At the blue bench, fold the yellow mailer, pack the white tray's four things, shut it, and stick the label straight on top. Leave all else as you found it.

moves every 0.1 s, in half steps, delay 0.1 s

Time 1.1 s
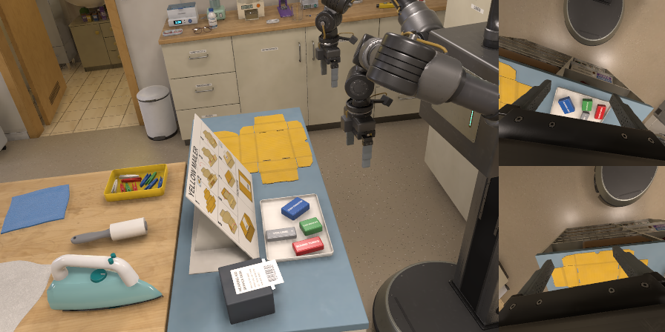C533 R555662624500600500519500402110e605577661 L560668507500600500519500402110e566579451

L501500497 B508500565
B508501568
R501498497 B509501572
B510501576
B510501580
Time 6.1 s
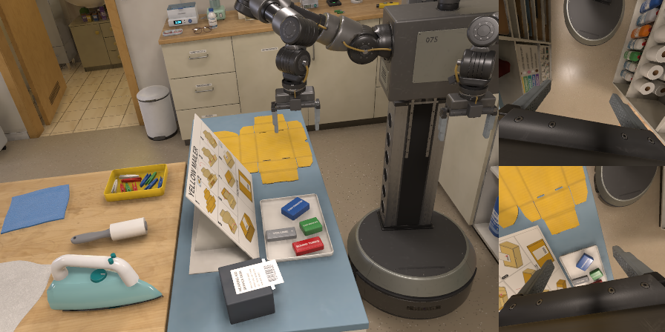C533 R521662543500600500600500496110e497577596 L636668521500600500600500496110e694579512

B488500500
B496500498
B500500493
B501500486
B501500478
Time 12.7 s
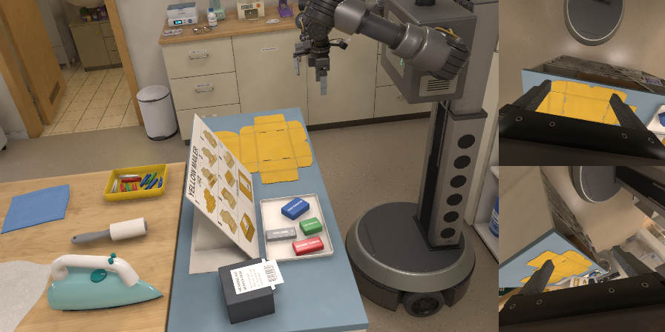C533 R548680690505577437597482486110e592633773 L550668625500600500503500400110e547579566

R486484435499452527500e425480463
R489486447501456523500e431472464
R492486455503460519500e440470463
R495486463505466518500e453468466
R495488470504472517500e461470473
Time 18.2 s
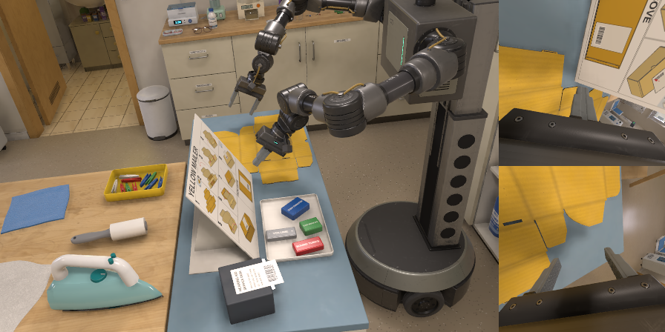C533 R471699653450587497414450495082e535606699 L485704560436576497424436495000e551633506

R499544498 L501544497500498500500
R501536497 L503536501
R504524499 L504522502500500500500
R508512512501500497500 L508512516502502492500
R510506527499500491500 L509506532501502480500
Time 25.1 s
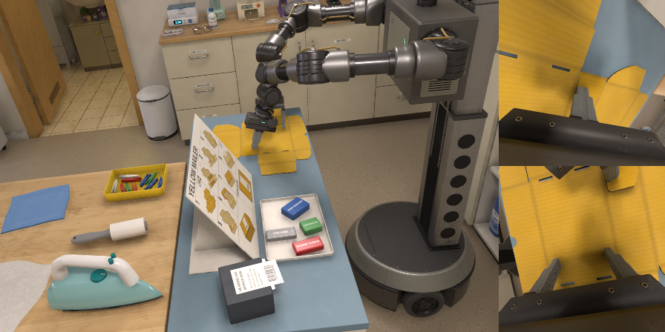C533 R502714635502593462400500496082e535625706 L484712602467594489407465486000e536623563

L499434484
L509422467501500494500
L523438451501500490500e505442439
L546472429503500483500e506456422
L566496411504500478500e512460403
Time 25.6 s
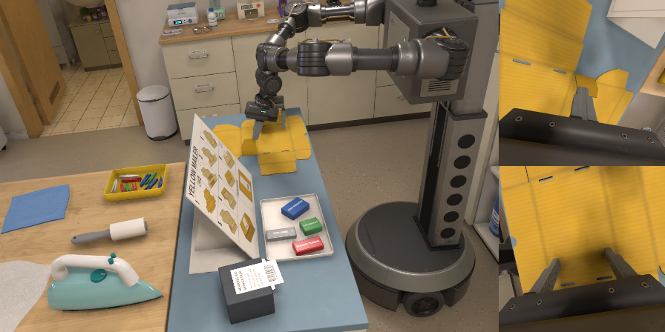C533 R502714635502593462400500495082e535625706 L487698596469595490406468486000e536612554

L581516415503500476500e515472411
L587526432502500477500e516490422
L593538455501500480500e511512437
L597548472502500482500e509524448
L598550481503500483500e508526461
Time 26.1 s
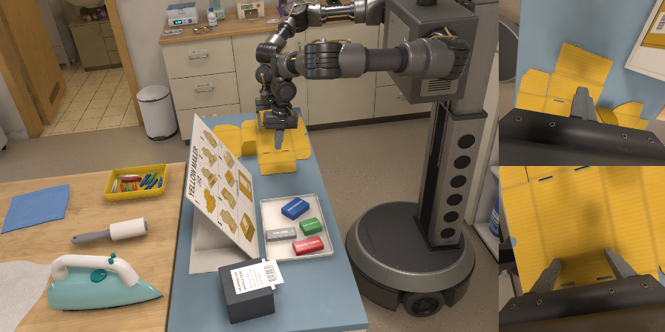C533 R502714635502593462400500495082e535625706 L508701577486599492402485485000e540608533

L592550482503500486500e507532467
L558548490501500490500
L519544497
L499534503
L494522506
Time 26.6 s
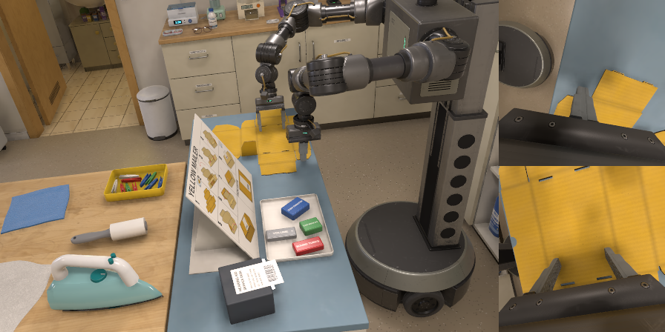C533 R502714635502593463400500495082e535625706 L527713574495600494401494485000e541616526

L494512516
L495506525
L496502522
L494498513
L496492512
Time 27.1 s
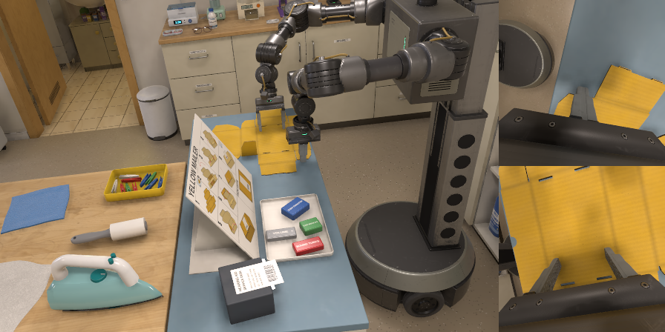C533 R502714635502593463400500495082e535625706 L527715577496600493401495485000e540617530

L494488513
L494484516
L494480521
L493478526
L493478533
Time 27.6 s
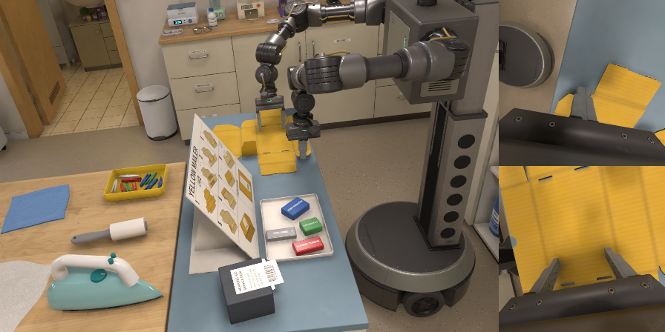C533 R502714635502593463400500495082e535625706 L527711577496600492401495485000e539615531

L493478540
L493480548e497470531
L493484558e496464541
L493484548e497468543
L494492549
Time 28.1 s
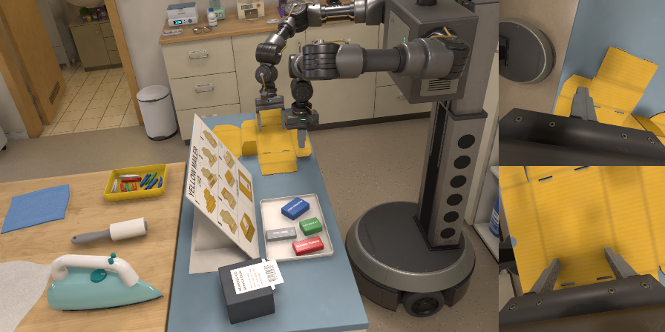C533 R502714635502593462400500495082e535625706 L527705586495600493401494486000e538608538

L495504554
R499532498 L492522553
L493534548
L495542537
L495544525
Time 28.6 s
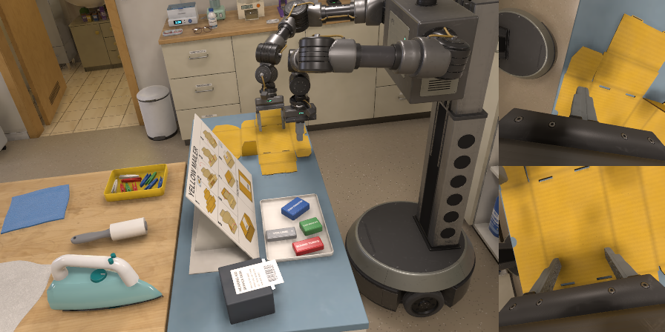C533 R502714635502593462400500495082e535625706 L526707600496600494401495485000e537609551

L495538511
L495526503
L496516501
hold
hold
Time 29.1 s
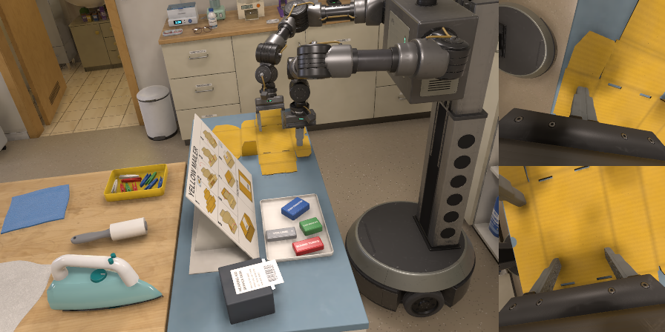C533 R502714635502593463400500495082e535625706 L526714603495600494401495485000e536616555

L496462491
R501532497 L497422481e508432473
L496416457e512428453
L497442435
L499478407
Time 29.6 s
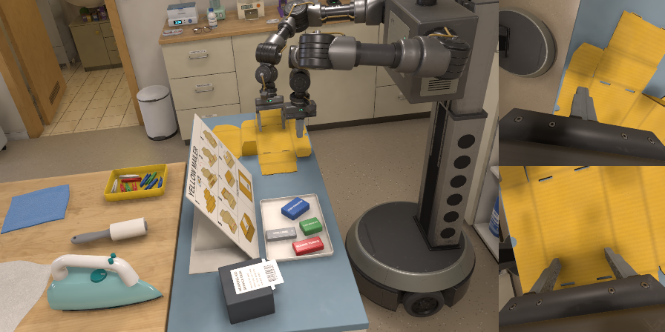C533 R502714635502593463400500495082e535625706 L527702599495600494401494485000e537605549

L499514393
L499554405502498499500
L499580433
L500574467e499546481
L496554491
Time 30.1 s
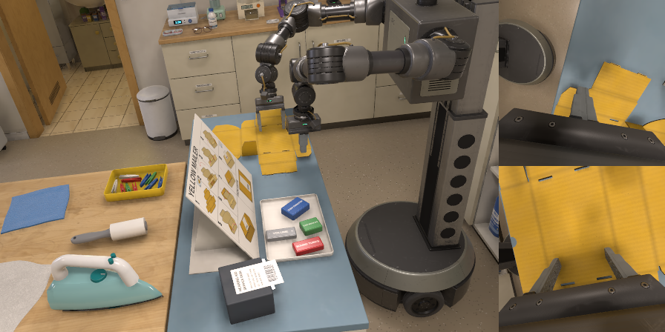C533 R502714635502593463400500495082e535625706 L528707576495600495401495484000e541610528

L495532503
L496520508
L496512515
L497506524
L495502525
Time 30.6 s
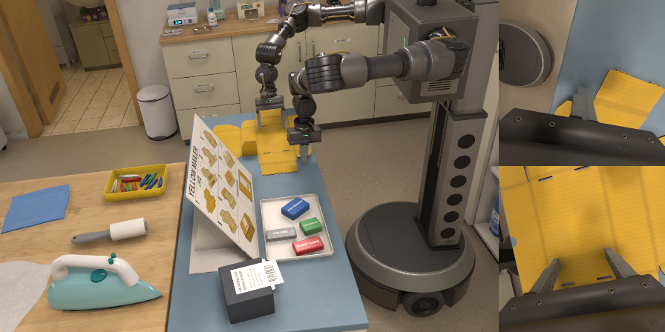C533 R502714635502593463400500495082e535625706 L528715576495600494401494484000e540614529

L496498515
L494492513502500499500
L496488515
L495484518
L494482521
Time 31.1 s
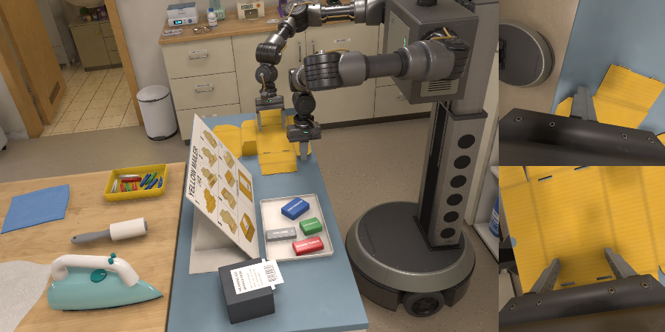C533 R502714635502593463400500495082e535625706 L528713577496600493401495484000e539613532

L495480525
L494480530
L493480536
L493480540
L493484550
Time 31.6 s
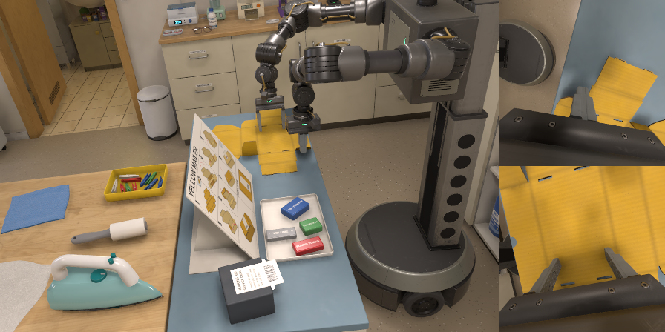C533 R502714635502593463400500495082e535625706 L528706581496600493401495484000e539609534

L494490552
L493496555
L493506555e493498555
L493522555
L494534549
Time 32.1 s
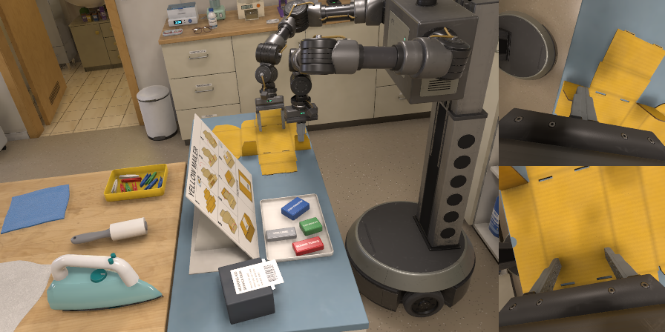C533 R502714635502593463400500495082e535625706 L527704595496600494401495484000e537607546

L494542535
L494542523
L495536511
L496528505
L496516501
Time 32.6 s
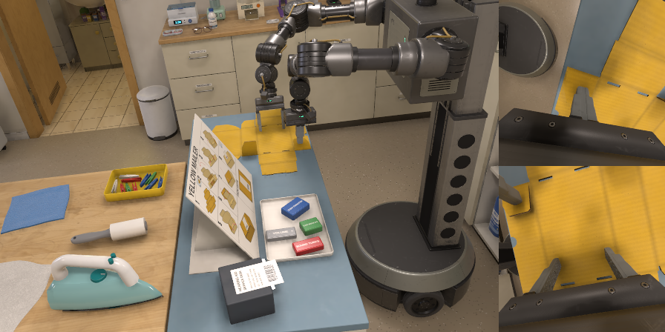C533 R502714635502593463400500495082e535625706 L527713603496600494401495484000e536614555

L496516501
hold
hold
R501516497500500500460 L496472493500500500540
R499500498500500500460 L493432486502500499540
R498484501501500502460 L475418491514504500540
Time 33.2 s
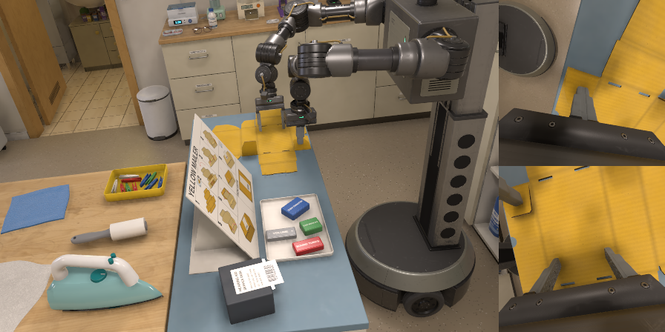C533 R502714635502593463400500495082e535625706 L527711603495600494401495484000e536613554

R494470509505502504500 L461436502528508498540
R487468523511504505460 L439462517544514497540e510500414
R477478537516506506460 L422488528554516498540e510532410
R468488550521508506461 L422520523548512500533e506556436
R464490555523508509500 L437544513532508501500
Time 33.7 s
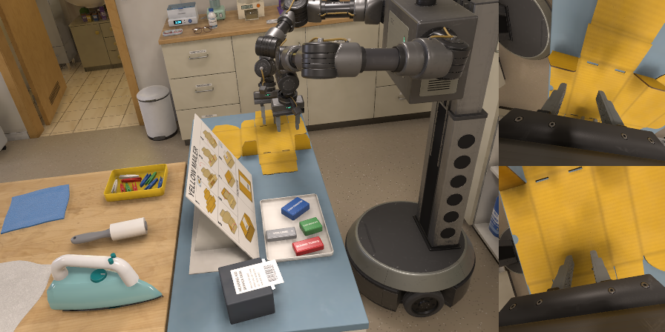C533 R499708639498595469400497497025e535619707 L514697605498597523400500492064e539609536

R465488559523508509500 L457564507516504502500
R466484561525510509500 L469572504
R465486559525510509500 L484558501
R464488558525508509500 L496536501
R466490557523508509500 L500522500
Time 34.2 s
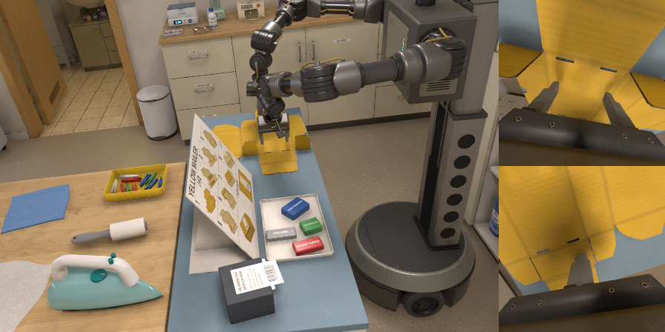C533 R490704655488599491401489504000e535612704 L503711607499593537400500496082e538623535

R467494551522508507500 L502520499
R470516534515506504500 L502520499
R473534518508502504500 L502526499500500500500
R483532504 L502528499
R491514501
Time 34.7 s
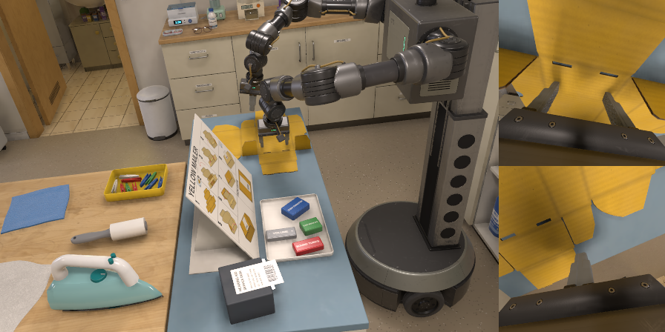C533 R482706665483598506402482507000e534612698 L503714607498592538400500496082e538625535

hold
hold
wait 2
R494504499
R493506500
R493506500
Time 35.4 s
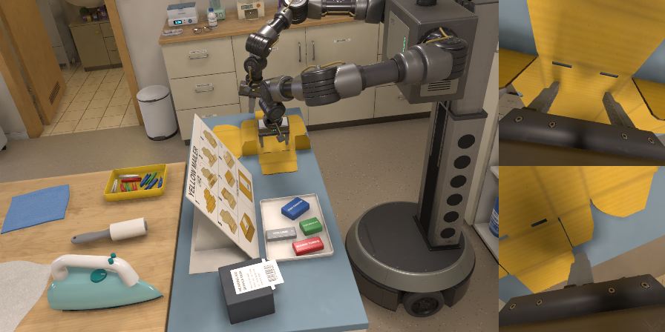C533 R481707665482598507402481507000e534614698 L503714607498592538400500496082e538625535

hold
hold
R493526500 L502532499
R489546502502498499500 L502534499
R492544498 L502536499
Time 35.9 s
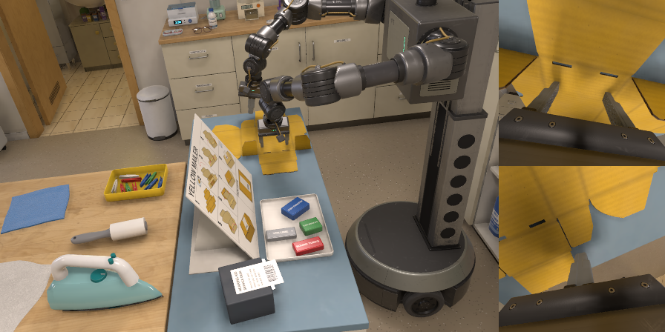C533 R480709665482598506402481507000e533615697 L503714607498592538400500496082e538625535

R493524493
R496512483
R496504476
R497502478499498498500
R496496479
